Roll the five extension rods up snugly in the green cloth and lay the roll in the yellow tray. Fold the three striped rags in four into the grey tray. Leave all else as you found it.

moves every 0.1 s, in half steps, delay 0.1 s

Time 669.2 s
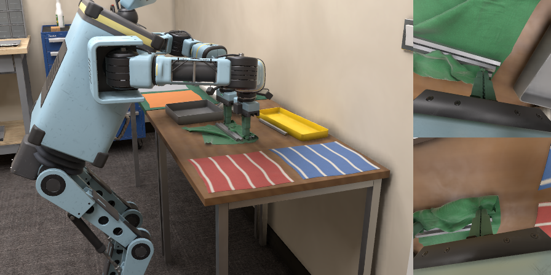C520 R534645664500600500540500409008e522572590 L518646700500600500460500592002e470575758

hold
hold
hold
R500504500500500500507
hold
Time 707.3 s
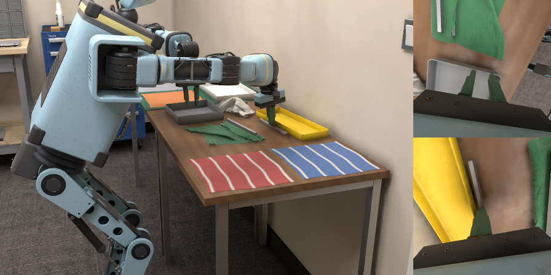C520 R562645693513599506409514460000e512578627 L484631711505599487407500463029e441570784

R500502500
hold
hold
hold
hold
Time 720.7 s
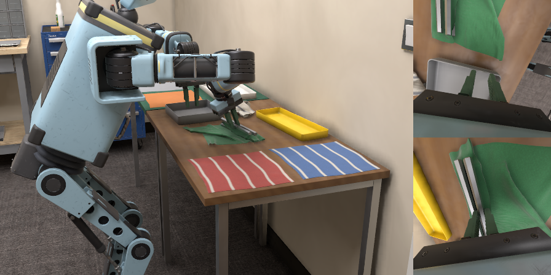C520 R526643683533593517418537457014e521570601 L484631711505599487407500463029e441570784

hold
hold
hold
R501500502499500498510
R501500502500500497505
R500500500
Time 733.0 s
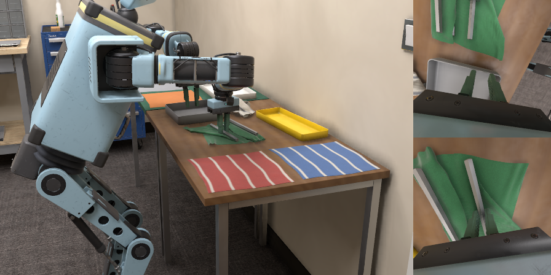C520 R514645677500600500411500455014e521572602 L484631711505599487407500463029e441570784

R507478502505500493500
R508484504507498489500
R509486505507498487500
R512488506507498487500
R512490506507498487500
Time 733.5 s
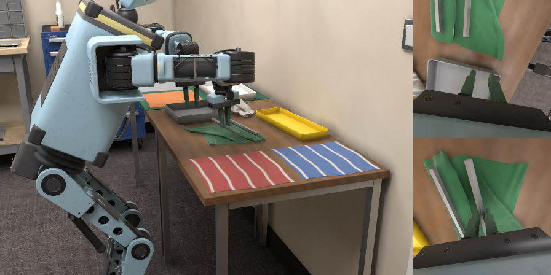C520 R516640678509600505412510454014e521569600 L484631711505599487407500463029e441570784

R511494507506498488500
R512494509506498488500
R513496507507498487500
R516498508507498487500
R519498508507500487500
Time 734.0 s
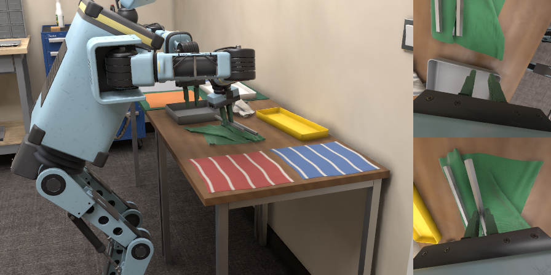C520 R519639680520597512415523453014e521568599 L484631711505599487407500463029e441570784

R522498508507500487500e500492500
R523502510507500487500
R520504510506500488500
R516506508505500491500
R512510506
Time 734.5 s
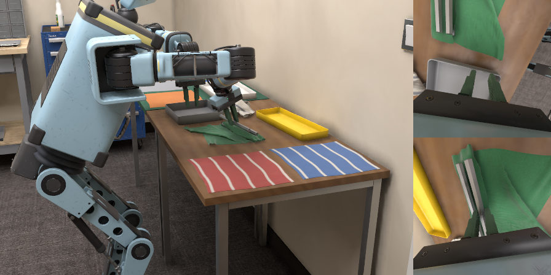C520 R525639682531593517418536455014e521568599 L484631711505599487407500463029e441570784

R510514503
R504510502
hold
R500500500
hold
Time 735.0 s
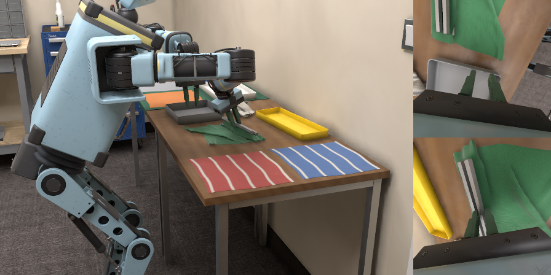C520 R527641683532593518419537455014e521569600 L484631711505599487407500463029e441570784

hold
R499502498
R497506500499498498500
R497508500
R498510501
R500510500
hold
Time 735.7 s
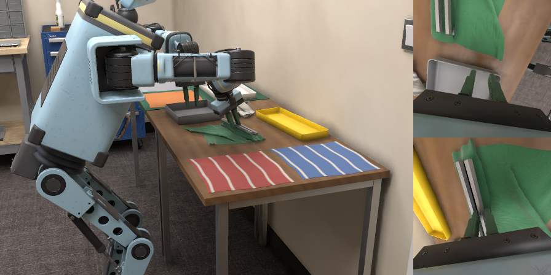C520 R526643683533593518419537454014e521570600 L484631711505599487407500463029e441570784

R500502500
hold
hold
hold
hold
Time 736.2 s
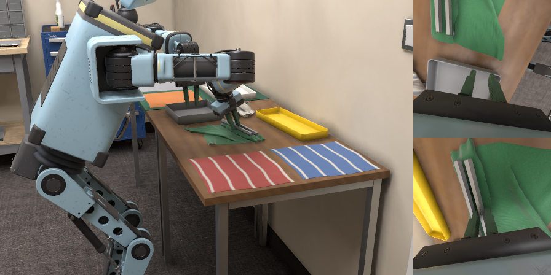C520 R526644683533593518419538454014e521570600 L484631711505599487407500463029e441570784

R500502500500502500510
R500502500500502500504
R500502500502500499500
R499500498502500496500
R499498498502500496500
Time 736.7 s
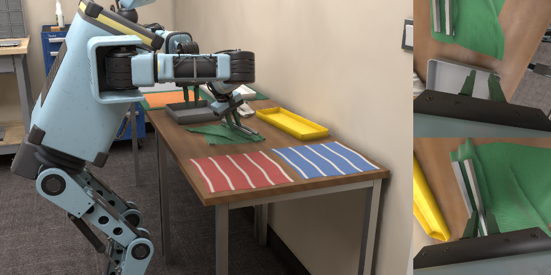C520 R526644683534592519419538455018e521571600 L484631711505599487407500463029e441570784

R500496500502500496500
R501496502502500496500
R503496500502500496500
R503496500502500496500
R504496502502500496500
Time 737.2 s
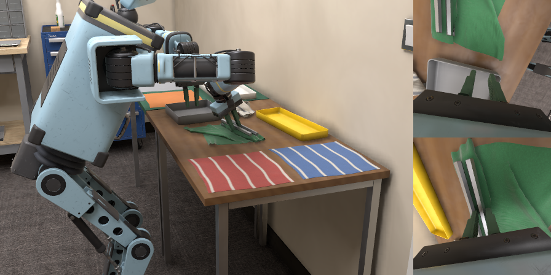C520 R527643683537591520421542456018e521570600 L484631711505599487407500463029e441570784

hold
R505498503502500499500
R505498503
R505498503
hold
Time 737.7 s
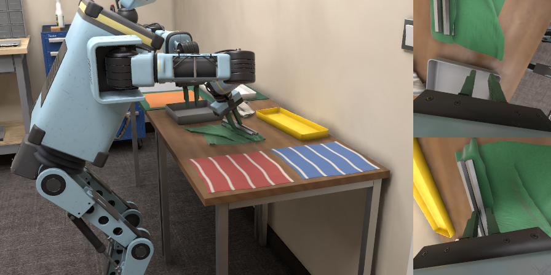C520 R528642683539590521421544457018e521570600 L484631711505599487407500463029e441570784

R501498502
hold
hold
hold
R503500500
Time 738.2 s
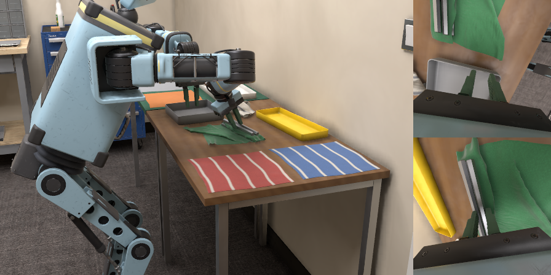C520 R528642684539590521421544457018e521570600 L484631711505599487407500463029e441570784

R504498502
R505498503
R504498502
hold
hold
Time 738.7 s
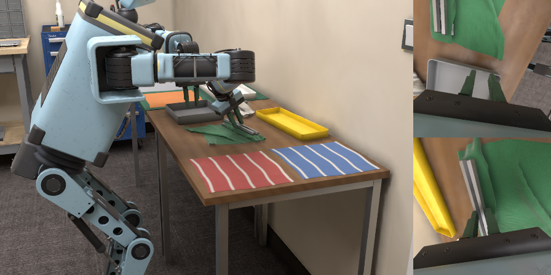C520 R529642684539590521421544457018e521570600 L484631711505599487407500463029e441570784

hold
R497500500500500500503
R496498498
R495498497
hold
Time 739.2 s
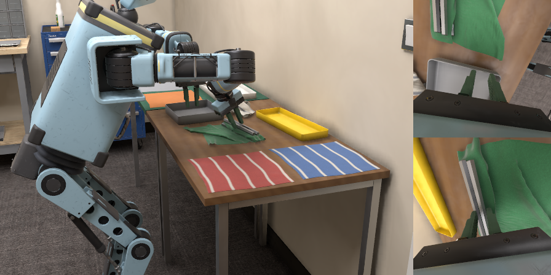C520 R528642684539590521421544457021e521570600 L484631711505599487407500463029e441570784

hold
hold
hold
hold
hold
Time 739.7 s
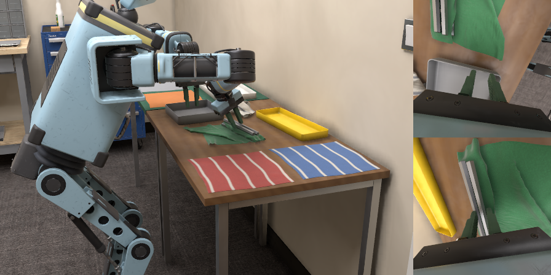C520 R528642684539590521421544457021e521570600 L484631711505599487407500463029e441570784

hold
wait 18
R497490500498498501500 L499500498500504500500
R493478498 L498500497503508500500
R488472494497496505500 L498500494503512500500
R484472490495492509503 L497500492503516500500
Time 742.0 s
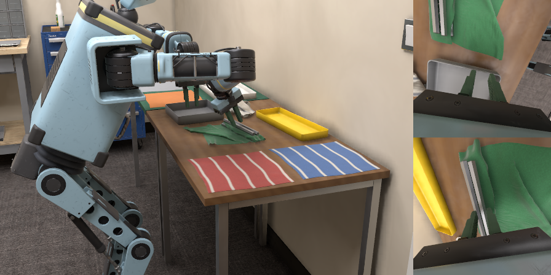C520 R527639683538590521422543455021e521567599 L483631710505599488406500467029e442570783

R482474481493490513500 L497502492506520501500
R480478475491488515503e501476479 L495502491506522501503
R480486475490484513500 L495502491506522501500
R481496476490482510500 L495502491504522499500
R484500480492482506500 L495502491504522499500
